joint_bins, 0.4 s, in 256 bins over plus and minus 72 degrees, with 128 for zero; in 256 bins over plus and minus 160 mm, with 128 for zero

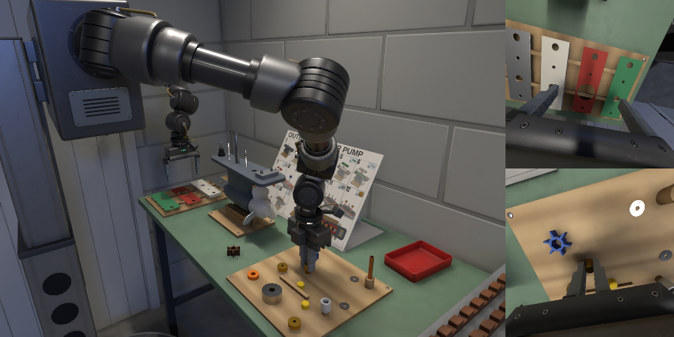R joints 73 48 -123 92 -45 -13 -49, 435 -396 25, 0 0 -100, 3 -100 0, 14. L joints 80 33 -124 120 -59 -26 84, 360 243 97, 0 1 -100, -100 -3 0, 110. Torso joints 855. Base. Camera -77 -959 560, 50 80 -34, 84 -54 -3

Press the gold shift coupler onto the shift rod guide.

139 132 130 143 116 127 137 17 128 128 128 128 128 128 128 255 128 128 128 128
